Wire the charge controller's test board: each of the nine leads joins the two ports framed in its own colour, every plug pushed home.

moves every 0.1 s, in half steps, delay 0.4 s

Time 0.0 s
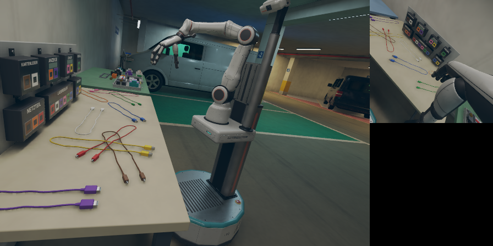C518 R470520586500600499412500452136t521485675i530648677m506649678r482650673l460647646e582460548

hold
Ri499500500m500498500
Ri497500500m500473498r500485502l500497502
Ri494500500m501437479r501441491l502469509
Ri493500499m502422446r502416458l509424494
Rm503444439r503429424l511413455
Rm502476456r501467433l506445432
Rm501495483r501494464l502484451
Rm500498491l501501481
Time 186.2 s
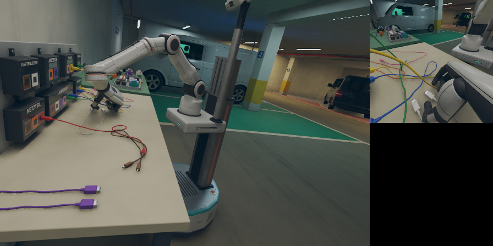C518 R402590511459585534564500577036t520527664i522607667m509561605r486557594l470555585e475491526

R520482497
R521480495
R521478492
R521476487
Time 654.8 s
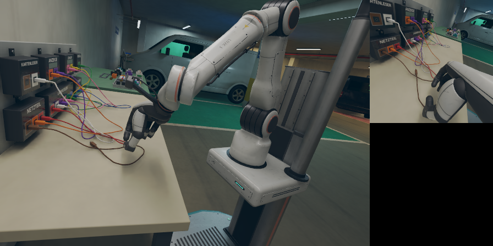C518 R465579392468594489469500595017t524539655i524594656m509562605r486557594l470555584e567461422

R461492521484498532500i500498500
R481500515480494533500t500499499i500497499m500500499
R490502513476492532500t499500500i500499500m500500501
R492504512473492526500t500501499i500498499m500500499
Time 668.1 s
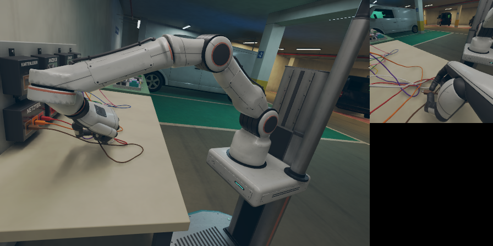C518 R432583408464583543577500563000t524550655i526577658m509565588r486562579l468560571e518497401

R491420497497470503500t501511495i502488493l501500501
R483412495499464504500t502513494i503486492
R474410492502460504500t502515493i504484490
R467412491502458504500t502517492i504483489
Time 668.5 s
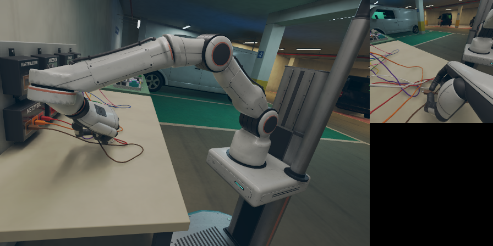C518 R431579407462583541574500568000t524550655i526577658m509565589r485562579l468560572e521492402

R463422490503456503500t502519491i504481488
R460432490506456503500t502520490i504480487
R456444489510456501500
R452454487513456501500i504480487
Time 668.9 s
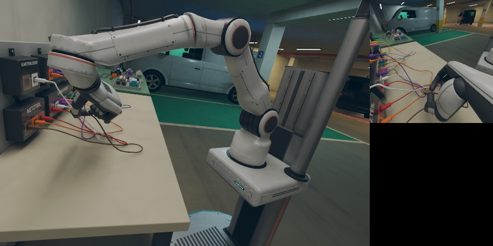C518 R426561405450582528551503586000t524550654i526577658m509565589r485562579l468560572e532480407

R447470486514458500500
R443484488514462500500
R449496493511470500500
R462502497508480500500
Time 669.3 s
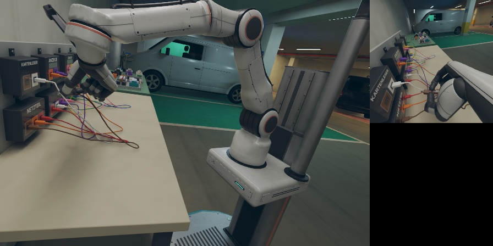C518 R416547402443581513520498598000t524550654i527577658m509565589r485562579l468560572e538475410

R479504499506488500500
R490504499
R499500501500498503500t503518492i504481488l501500500
Rt503513494i503485491m500500499r500500499l501500499
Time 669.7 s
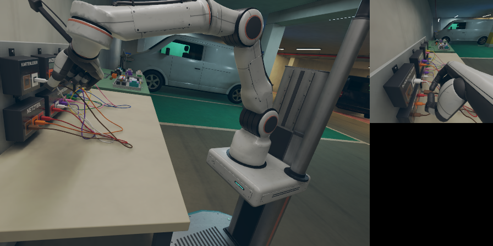C518 R405544399442581506496489599000t523550654i526577658m509565589r485562579l468560572e537475410

Rt502509497i502490494
hold
hold
Rt501509496m500500501l500500501
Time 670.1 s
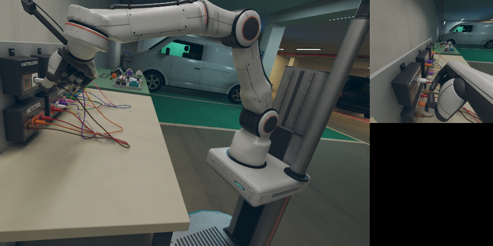C518 R402545398442581505490487599000t523550654i526577658m509565589r485562579l468560572e536476410

hold
hold
hold
R493498502
